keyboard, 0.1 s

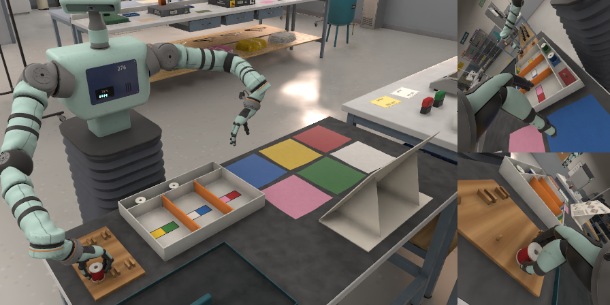R -369 821 767, 0 100 0, 76 -1 65, 30, tips 13 18 104, 18 61 105, 3 60 105. L 42 680 1300, 0 100 0, 60 0 80, 81, tips 13 10 103, 18 -89 104, 3 -89 105. Base. Camera 856, 0 50 87, 100 0 0

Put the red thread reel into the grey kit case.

R> x15
